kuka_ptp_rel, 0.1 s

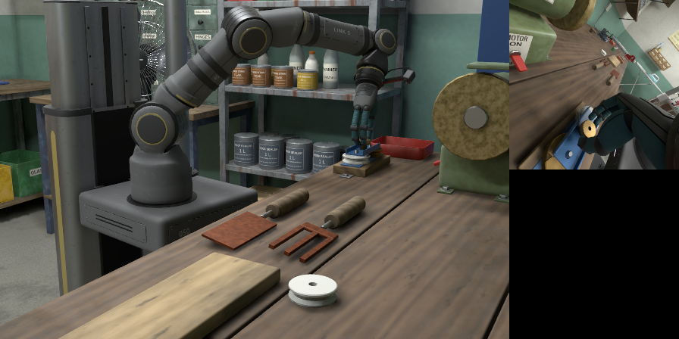R joints -33 38 35 70 -44 108 141, 378 294 66, 0 0 -100, 23 -97 0, 31, tips 12 18 104, 18 61 105, 3 61 105. Torso joints 394. Base. Camera 1025 -797 312, -64 73 -25, 75 66 0

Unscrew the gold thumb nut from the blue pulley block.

PTP_REL {A1 0.13, A2 -0.38, A3 0.13, A4 0.73, A5 -0.32, A6 -0.53, A7 -0.61}
GRIP(23.5)
SET_index({index_x 0.0, index_y 1.6, index_z 0.1})
SET_middle({middle_x 0.0, middle_y 1.6, middle_z 0.0})
